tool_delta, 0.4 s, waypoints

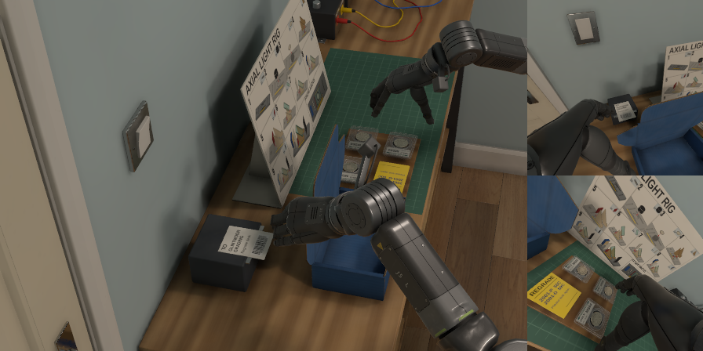R 236 1151 1478, 2 100 6, -95 0 33, 96, tips 15 -12 123, 21 106 124, 4 106 125, -13 107 122, -28 104 102. L 34 1043 1046, 11 87 48, 98 0 -22, 96, tips 15 12 123, 21 -106 124, 4 -106 125, -13 -107 122, -28 -104 102. Base. Camera 1257, -3 66 75, 100 5 0

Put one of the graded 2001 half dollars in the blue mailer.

R501500516500500500480t500513501i500488501m500489500r500486500l501491505 L500500500 B500500500
